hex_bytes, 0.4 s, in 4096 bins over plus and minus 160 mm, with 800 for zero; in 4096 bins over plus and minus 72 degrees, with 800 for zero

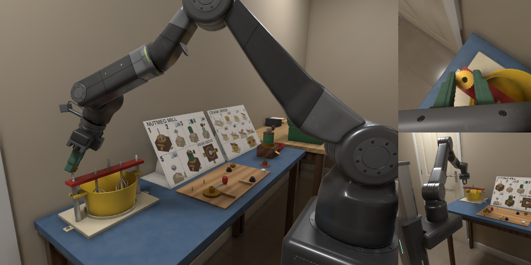R -369 241 668, -50 87 -2, -4 0 100, 25. Base. Camera 434, 0 21 98, 100 0 0

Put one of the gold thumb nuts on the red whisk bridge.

7BB80186F80A805806FFF800800800
